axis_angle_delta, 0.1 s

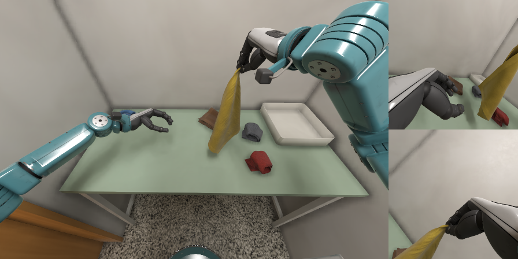R 525 -175 1210, 56 9 -82, 81 13 57, 0, tips 16 41 124, 22 52 126, 6 42 123. L 551 64 981, -26 -87 -41, -96 29 -1, 32, tips 15 -24 124, 21 -70 125, 4 -70 125. Base. Head -5 46. Camera 147 -7 1367, 69 -6 -72, -9 -100 0

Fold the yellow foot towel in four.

right position: 0.5 2.5 -0.7; rotation: 0.00 -0.01 1.00 0.9; thumb: 0.4 3.3 -1.7; index: -0.4 -2.5 -1.2; middle: -0.2 -0.5 -0.3
left position: 0.0 -0.1 0.0; rotation: -0.86 0.52 0.00 3.0; gripper: 3.2; thumb: 0.0 0.0 0.0; index: 0.0 0.0 0.0; middle: 0.0 0.0 0.0
base: 0.0 0.0 0.0
